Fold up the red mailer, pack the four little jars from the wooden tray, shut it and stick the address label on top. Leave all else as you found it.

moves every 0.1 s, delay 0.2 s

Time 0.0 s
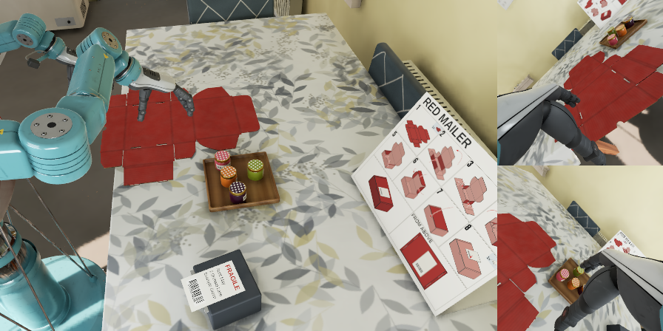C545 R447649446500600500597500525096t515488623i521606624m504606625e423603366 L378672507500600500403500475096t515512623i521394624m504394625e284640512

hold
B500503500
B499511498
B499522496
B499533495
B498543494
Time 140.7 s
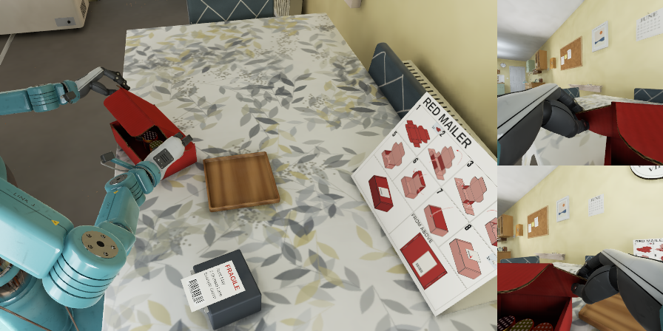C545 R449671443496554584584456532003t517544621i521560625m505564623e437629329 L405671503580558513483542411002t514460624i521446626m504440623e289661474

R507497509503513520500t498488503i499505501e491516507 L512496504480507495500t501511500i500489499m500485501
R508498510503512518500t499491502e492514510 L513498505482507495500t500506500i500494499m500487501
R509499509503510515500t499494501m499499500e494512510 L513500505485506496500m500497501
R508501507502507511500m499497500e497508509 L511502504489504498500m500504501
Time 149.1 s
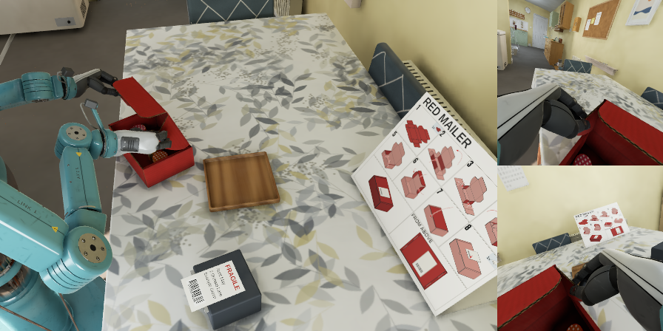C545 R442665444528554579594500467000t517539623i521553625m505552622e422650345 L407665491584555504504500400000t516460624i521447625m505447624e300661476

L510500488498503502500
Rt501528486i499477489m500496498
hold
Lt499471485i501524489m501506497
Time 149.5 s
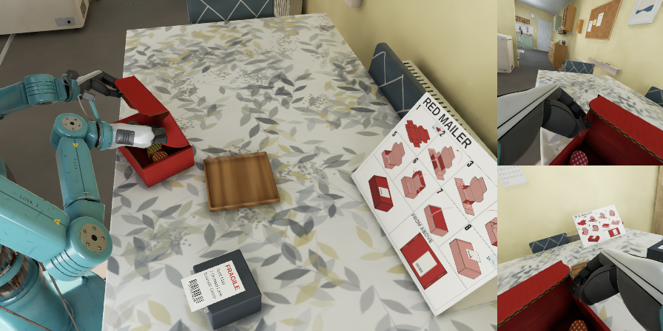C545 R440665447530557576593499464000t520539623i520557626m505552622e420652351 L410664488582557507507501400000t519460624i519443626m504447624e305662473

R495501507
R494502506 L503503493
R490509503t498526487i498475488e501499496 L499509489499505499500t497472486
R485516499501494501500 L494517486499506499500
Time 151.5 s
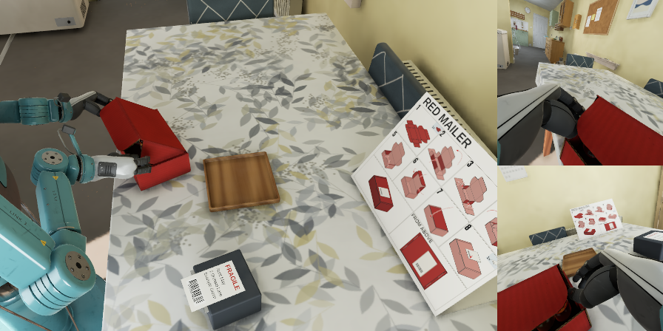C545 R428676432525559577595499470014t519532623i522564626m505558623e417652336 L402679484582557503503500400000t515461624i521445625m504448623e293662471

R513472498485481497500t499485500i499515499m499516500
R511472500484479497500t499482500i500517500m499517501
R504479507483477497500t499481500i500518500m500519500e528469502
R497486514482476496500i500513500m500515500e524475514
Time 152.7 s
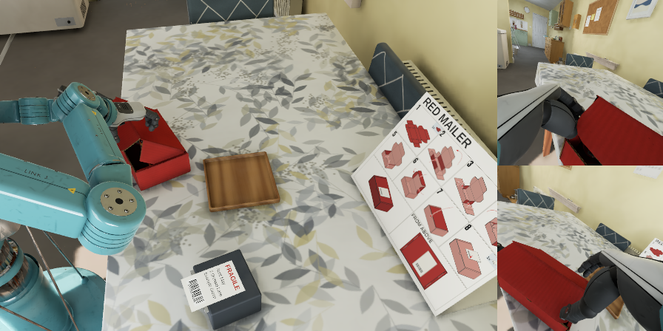C545 R425661444486596525581497558073t515503624i521591625m504591625e442627351 L402679484582557502503500400000t515461624i521445625m504448623e293662472

R495504511
R497504507
Lm501502499
hold
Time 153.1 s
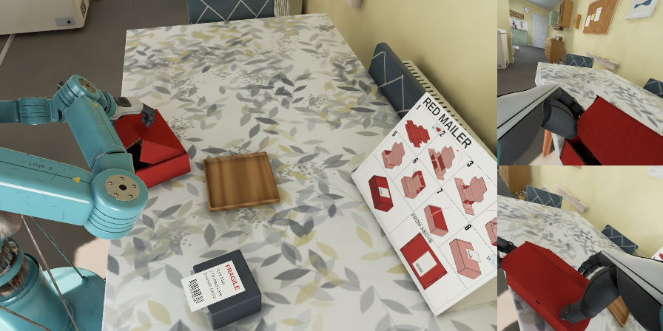C545 R422663450486597522579498561073t515503624i521591625m504591625e441629358 L402679484582557502503500400000t515461624i521445625m504448624e293662472

R500500500
hold
R499501501m500499500
R498504502499503501500
R496507503499506502500t500502500i500499500
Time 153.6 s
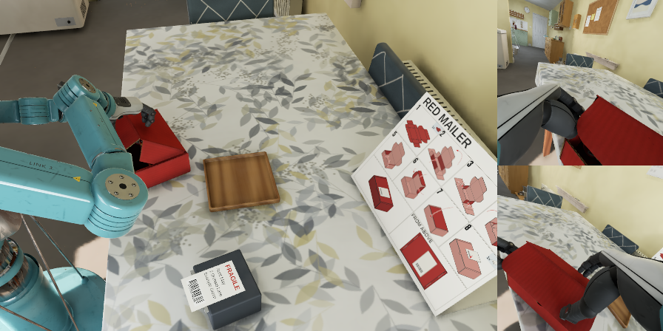C545 R421664450486597522579497561073t515503624i521591625m504591625e441629359 L402679484582557502503500400000t515460624i521445625m504448624e293662472

R495509504499507502500t500501500
R495509504498507502500 L500503500500502502500t500476489i499518492m500502500
R496505503499505501500 L503502501500507502500t500492497i500506498m500501500
R498504501m500497501 L504499502499512502500t500501500i500499500m500499500
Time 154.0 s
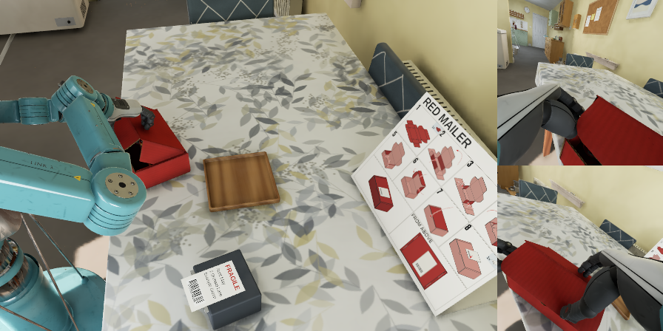C545 R420667452486597522584500555073t514503624i521590625m504591625e439632362 L402679484582557502503500400000t515460624i521445625m504448624e293662472

Rt501501501 L498497501499510501500t500501500m500498500
Rm500496501 L489496498t500501500i499498500m500497500
Rt501502500 L479495496t500500499i500498500m500497500e481493506
R499503499500500499500t501503500i500497500m500499500 L475495496501501501500t500504499i500494499m500494500
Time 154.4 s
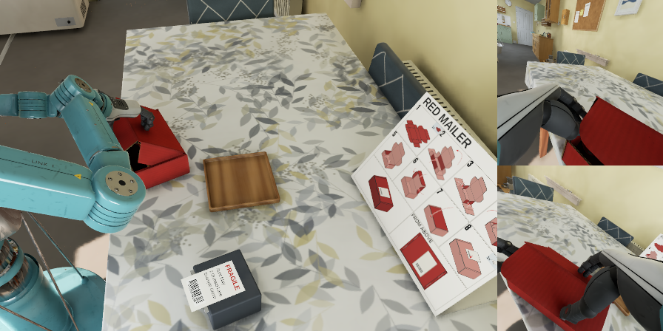C545 R419667452486597522586501552073t515503624i521590625m504591625e438633364 L401679484581558492491500400004t516464624i521443626m504446624e290660477

R499507499505500491500t500503500 L484495500502504504500t500506500i500494500m500492501
R498511499510500482500t500505500i500496500m500498499e494510493 L496494504504507507500t500503501i500498500m500496501
R498512499512499479500t500505500m500498500e493511493 L503490509508513513500t500506501i500495500m500493501
R499510499511499481500t500506500i500496500m500496500 L504487513511519518500t500505500i500495500m500494500
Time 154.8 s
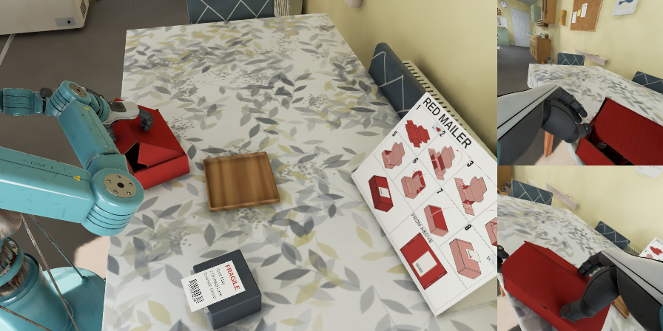C545 R419669452495596527585490552069t515505625i521588625m504590625e437634363 L394676483579561490487501401014t515468624i521438625m504440624e283657480

R499510500510500482500t500505500i500495500m500496500 L504485515513523521500m500494500
R499511500510500482500t499504500i500494500m500495500 L505485515514524522500
R499511499510499482500t499504500i500494500m500496500 L505484514514524523500
R499512499510499483500t500505500i500495500m500496500e491510498 L505485514514524523500
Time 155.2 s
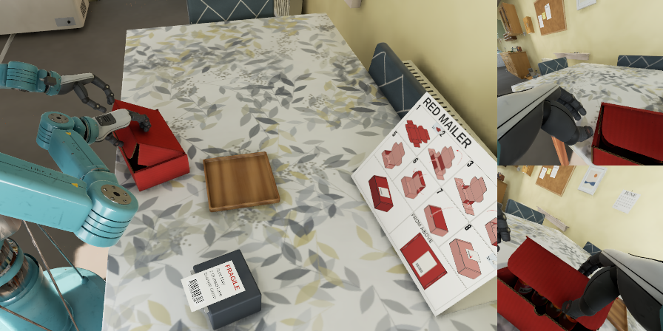C545 R420673453521589541578459548059t516511624i521584625m504586625e434639361 L394672488556581484458511410024t515473624i521433625m504433625e287648495

R498512498508500487500t500505500i500495500m500496500 L506485514514524523500
R497510498505500491500t500505500i500495500m500496500 L506486513514524522500
R497509498503500494500i500495500m500496500 L506488511513526519500
R497508499t500505500i500494500 L506491510512528515500
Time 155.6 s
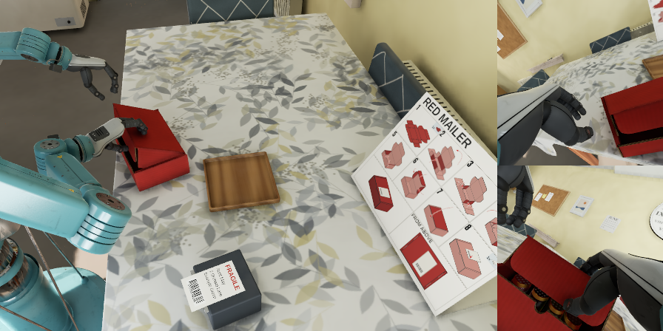C545 R420676452538576552567438542051t516515624i521580625m504582625e430644360 L395666494521597489427508432025t515473624i521433625m504432625e298636509

R498505499498500504500t500505499i500494499 L507496508509531508500
R499502499494500510500 L508500506506533503500e497482510
R499501499493499512500 L508502506504534500500
R499503499492499512500t500502500i500497500 L509502505503535498500
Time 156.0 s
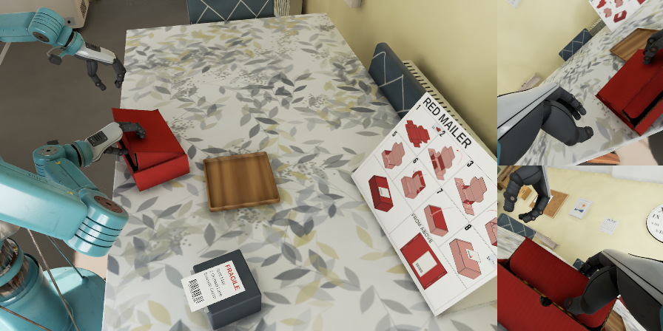C545 R418679452538577552567439542047t516517624i521578625m504580625e428645360 L397663498501600501405501470025t515473624i521433625m504432625e305627514

R497503499491502517500t500500501i500499500m500499500e505494503 L508503505502536498500
R494503498489504521500t500499500i500502500m500501500 L508503505503536498500
R494505498489503521500t500497500i500503500m500501500 L508503505503535498500
R496508498490501518500i500503500 L508503503502532498500
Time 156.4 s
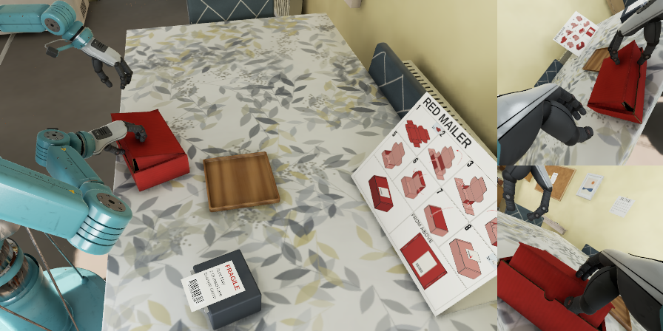C545 R417680451520589541579460547046t516518625i521576625m505582626e430643360 L401664501504600504402503521025t515473624i521433625m504432625e305621517

R498508499492500515500 L506501503502524499500
R499508499494500512500e505495501 L504501502502516499500
R500509499496500507500 L502500501501509499500
R500509500m499496499
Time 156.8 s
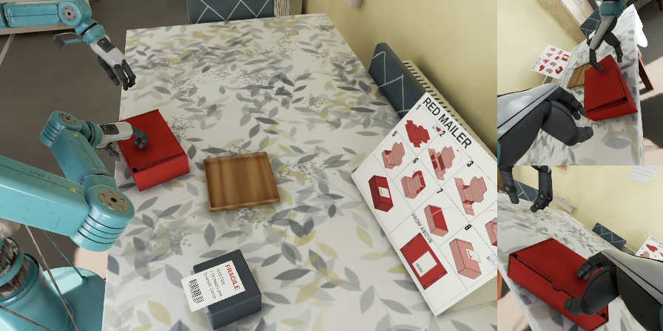C545 R415682450498596529586487549052t516515624i521579625m505585626e431642360 L404665503508600505418504558025t515473624i521433625m504432625e311620517

R499506500m499496500
R499504499
Rm500496500
Rm500495500
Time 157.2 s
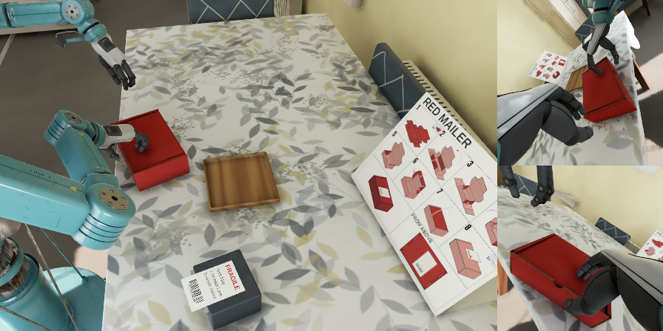C545 R415684450495596527586491549051t516515624i521579625m505584625e432641361 L405665503509599505422504562025t515473624i521433625m504432625e312620517

R499503499
R499498499
R500490498500500500500t500502500i500497500m499496500
R507481491501501498500t500508500i500492500m499494500
R513477481501501495500t500511500i500488500m500490500
R521480468502502492500i500494500m500488500e513486470
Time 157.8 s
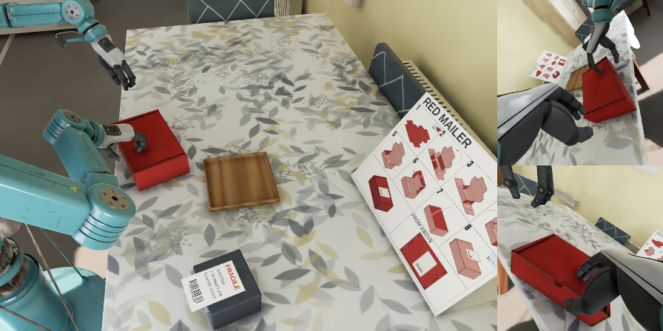C545 R414683449495596526586491550049t516515624i521579625m504580625e432641361 L405665503509599505422504562025t515473624i521433625m504432625e312620517

R529485457503503489500t499503500i500496500m500496500e512483456
R533489450503504487500t499502500i500498500m500496500e508481446
R534491448503504486500t500505499i500495499m500499500e503479443
R533493448503503486500t500501500i500499500e498475442
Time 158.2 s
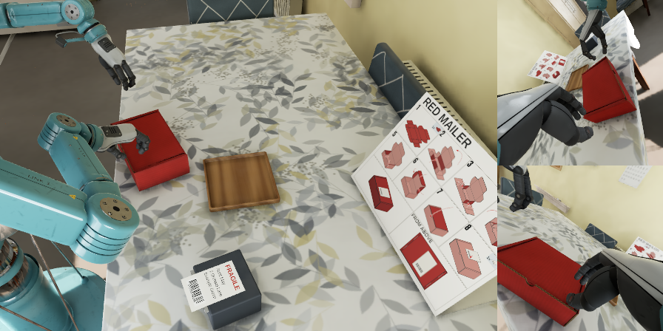C545 R423675437506595529586480547029t516525624i521570625m504569625e437635348 L404665503509599505422504562025t515473624i521433625m504432625e312620517

R533493448503503486500t501505499i500497500m500499500e494472443
R528494445503504486500t501511497i500493499m500496499e489470446 L503501497
R522496443503504486500t500501500i500499500m500499500e485469450 L507501492t500504500i500497500m500497500
R515498440504504485500t499496501i500503500e482469455 L514502485500501501500t500505500i500496500m500496500
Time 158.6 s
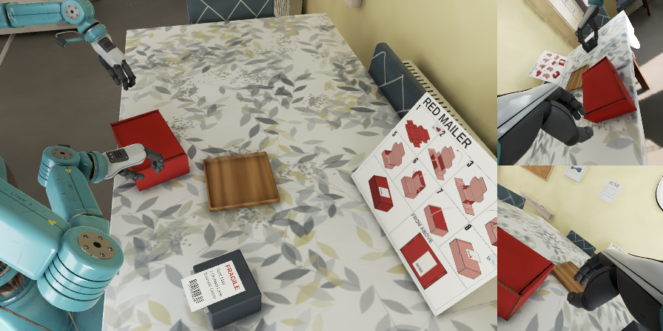C545 R438671415527591533582461541025t515528624i521567625m504568625e437625323 L405665503509599505422504562025t515473624i521433625m504432625e312620517

R510499437504504485500i500505501 L519503479500502501500
R508500436503504485500 L521503477
R507501437503504485500 L520502478500501499500
R506502439504504485500 L515502483500501499500
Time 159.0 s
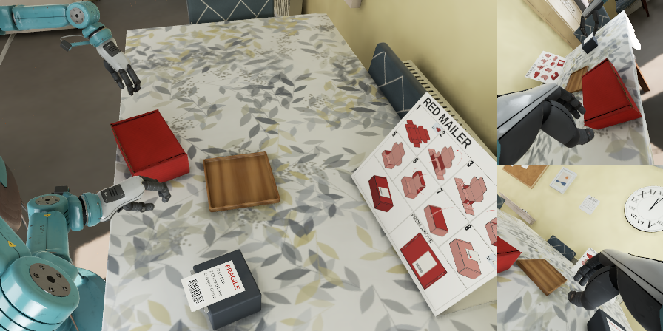C545 R446669389547581535574442534023t515528624i521566625m504567625e429611304 L410666497508600505422504563033t515477624i521429625m504429625e318621515

R507505441504504485500 L510501489500501500500
R507513446503504485500 L505501495
R507520452503504486500
R507525460503504487500
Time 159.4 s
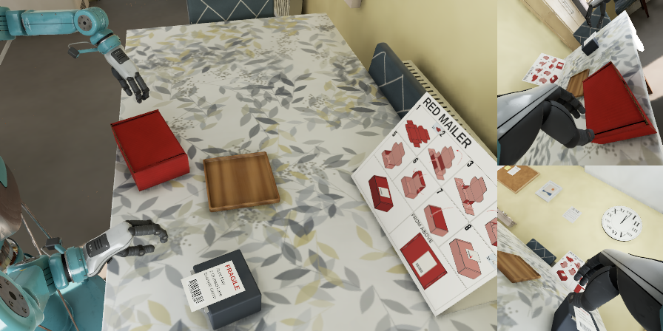C545 R450669363565567536561426526025t515527624i521567625m504567625e424602296 L416667490509600505423504564034t515478624i521429625m504429625e325623513

R508527467503504489500
R509526478502503492500
R509522488501503495500
R508516496
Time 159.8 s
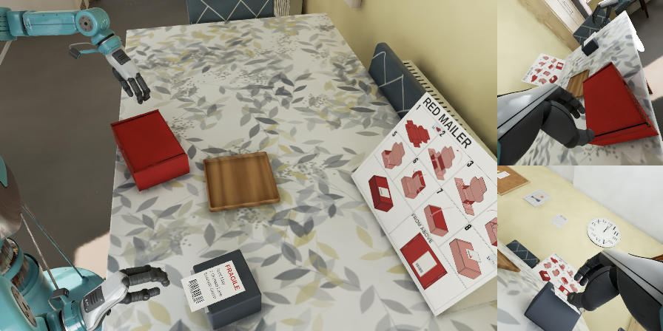C545 R453678345578551536547414520025t515527624i521567625m504567625e423612298 L417667489509600505424504564034t515478624i521429625m504429625e325623513

R505510500
R503505501
hold
R500500501
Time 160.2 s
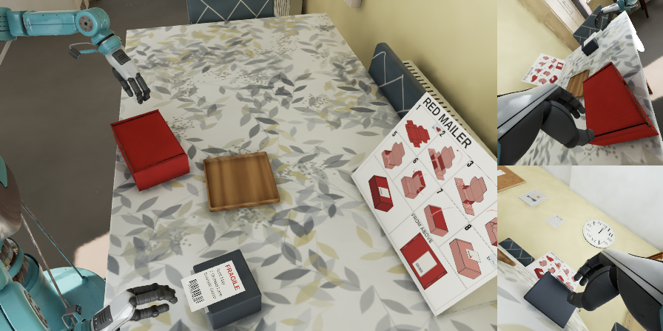C545 R457685341581547535543412518025t515527624i521567625m504567625e422619300 L417667489509600504424504564034t515478624i521429625m504429625e325623513

hold
hold
R503500502
R507500503t500501500
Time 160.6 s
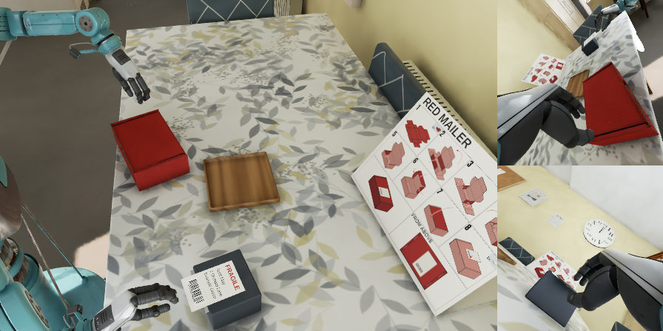C545 R457686342581547534544412518025t515527624i521567625m504567625e422619301 L417667489509600504424504564034t515478624i521429625m504429625e325623513

R511501505500500499500i500499500m500499500e505500505
R513501506
R515501507
R515501507
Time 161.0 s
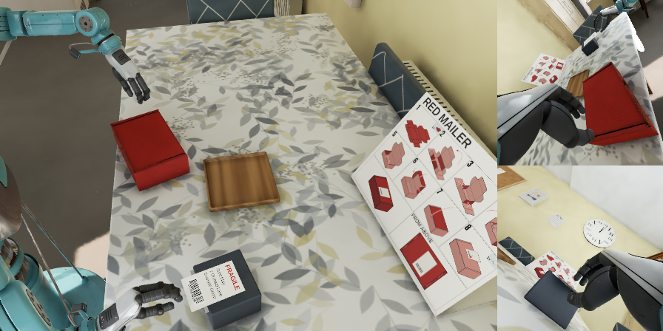C545 R459686343581547534543412518025t515527624i521567625m504567625e423619301 L417667489509600505424504564034t515478624i521429625m504429625e325623513

R513500506
R510500504
hold
hold
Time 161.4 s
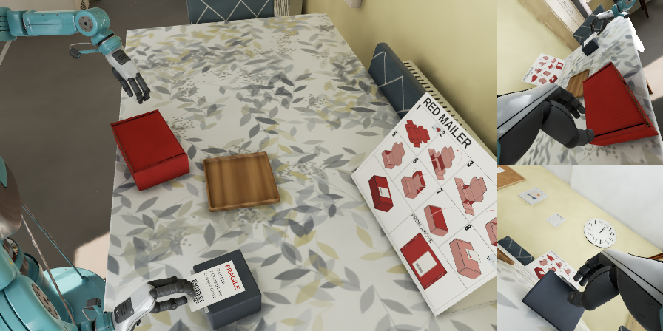C545 R465686346582547534543412518023t515528624i521566625m504566625e425619303 L417667489509600504424504564034t515478624i521429625m504429625e325623512

R500500500
Rt500505500i500495500m500496500
hold
Ri500495500m500496500
Rt500504500i500495500m500496500
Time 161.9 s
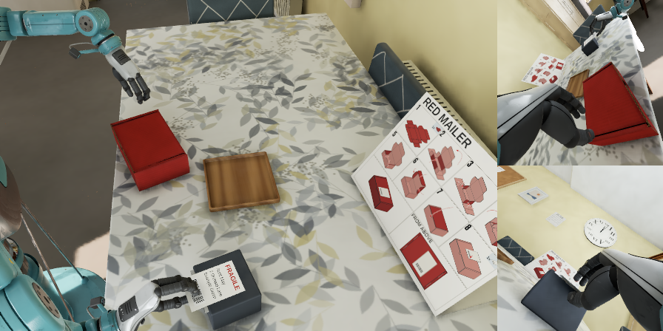C545 R467686346582547534543412518022t515528624i521565625m504565625e425619303 L417667489509600504424504564034t515478624i521429625m504429625e325623512

Rt500504500i500495500m500496500
Rt500504500i500495500m500496500
Rt500504500i500494500m500496500
Rt500504500i500494500m500496500
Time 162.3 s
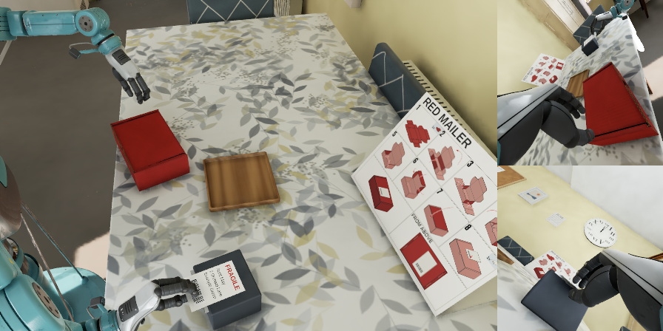C545 R467686346582547534543412518010t515534624i521559626m504560625e425619303 L417667489509600504424504564034t515478624i521429625m504429625e325623512

Rt500504500i500494500m500496500
Rt500503500i500499499m500495500
Rt500499500i500499499m500495500
Rt500504499i499494498m500500499
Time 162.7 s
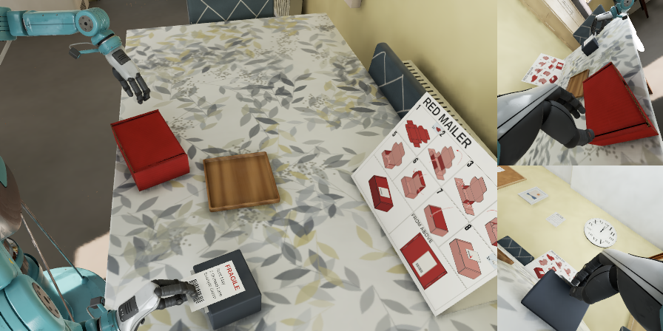C545 R467686346582547534543412518002t515538625i521554626m504555625e425619303 L417667489509600504424504564034t515478624i521429625m504429625e325623512

Rt501509497i499493498m500500499
Rt501514495i499492497m500500498
Rm500498499
Rt501511496
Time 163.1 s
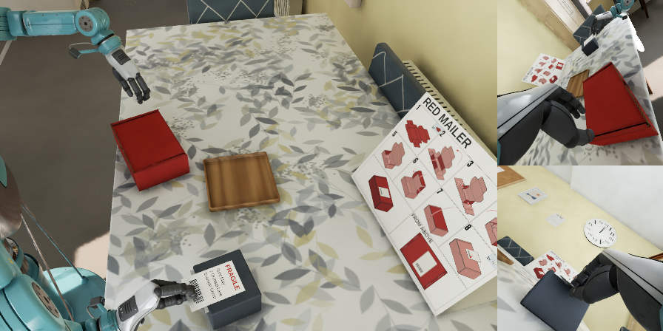C545 R467686346582546534543411518001t515537625i521551626m504553625e425619303 L417667489509600504424504564034t515478624i521429625m504429625e325623512

Ri499490496
Rt501509497
hold
R500500500
R500498500
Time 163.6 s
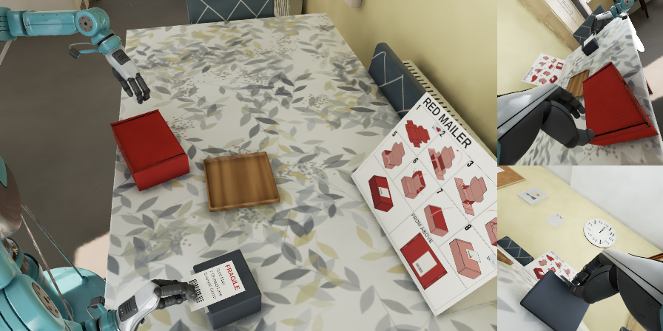C545 R467686346582546534543411518000t515540624i521553626m504553624e425619303 L417667489509600504424504564034t515478624i521429625m504429625e325623512

R500494500
R500490500
R501485500
R501481500
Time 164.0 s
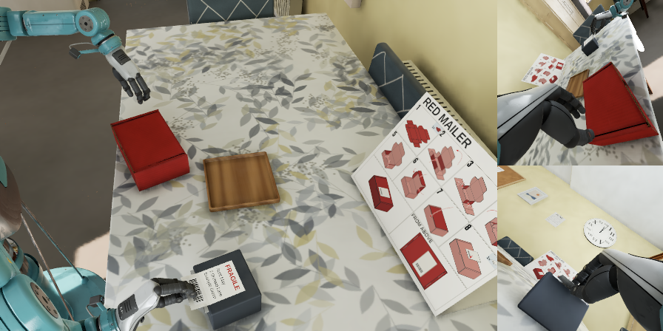C545 R467684346582547534543412518000t515540624i521552626m504553624e425618302 L417667489509600504424504564034t515478624i521429625m504429625e325623512

R502478501
R504475502
R505473503
R505472504
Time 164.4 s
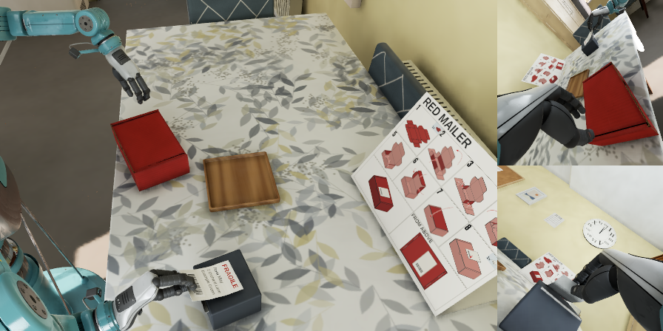C545 R468676346581547534543412518000t515541624i521551626m504553625e425611299 L417667489509600504424504564034t515478624i521429625m504429625e325623512

R501474509
R496480518500499500500
R490488528
R485495537
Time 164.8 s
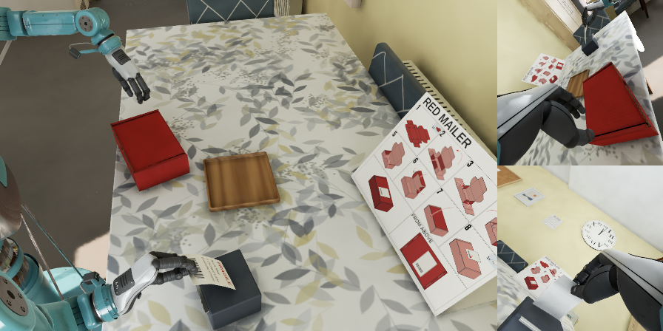C545 R469665350581547534543412518000t515541624i521551626m504553625e424602296 L417667489509600505424504564034t515478624i521429625m504429625e325623512

R481499543500499500500m500497498
R480500545
R479500545500499500500
R479500545501498500500e507531521
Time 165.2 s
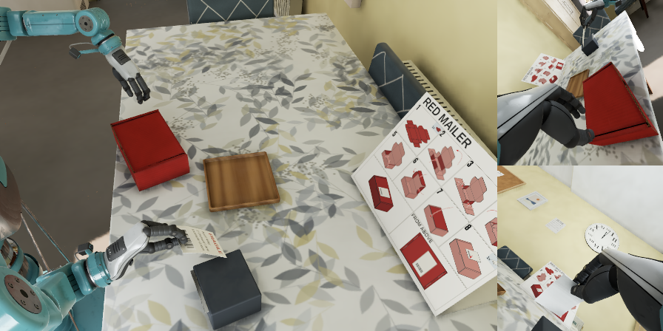C545 R462662366581547535543412519000t515541624i521551626m504553624e426606298 L417667489509600505424504564034t515478624i521429625m504429625e325623512

R479500545e508531525
R480500545
R479501545500499500500
R479500545 L500500500
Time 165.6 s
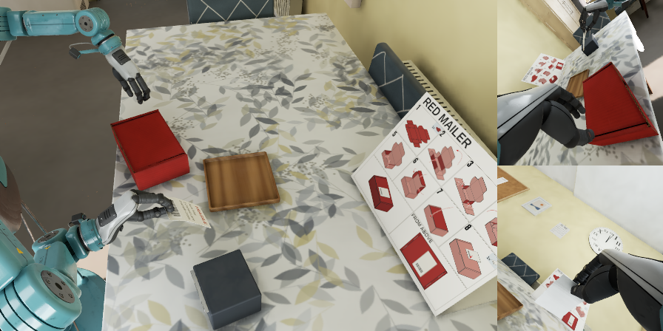C545 R453662385581547536543412519000t515541624i521551626m504553624e429619307 L417667489509600505424504564034t515478624i521429625m504429625e325623512

R480500545500499500500
R480500545500498500500
R479500545
R479500545
